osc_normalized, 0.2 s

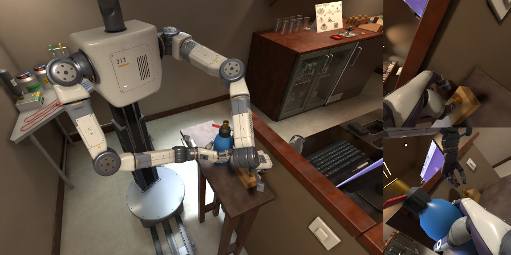R 420 230 109, 0 100 -8, 100 0 0, 89, tips 14 -3 125, 21 104 124, 4 99 126, -13 100 123, -28 105 101. L 619 212 114, -30 17 -94, -46 -89 -2, 34, tips 15 -22 125, 23 -71 125, 6 -72 126, -10 -40 66, -21 -39 60. Base. Camera 812 -323 820, -56 50 -66, 68 73 -3

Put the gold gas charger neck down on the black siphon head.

[0.000, 0.000, 0.000, 0.000, 0.000, 0.000, -0.55, 0.000, 0.000, 0.000, 0.000, 0.000, 0.000, 0.000, 0.000, 0.000, 0.000, 0.000, 0.000, 0.000, 0.000, 0.000, -0.023, 0.017, -0.073, -0.010, -0.001, 0.000, 0.29, 0.000, 0.000, 0.000, 0.000, 0.000, 0.000, 0.000, 0.000, 0.000, 0.000, 0.000, 0.000, 0.000, 0.000, 0.000, 0.000, 0.000, 0.000]
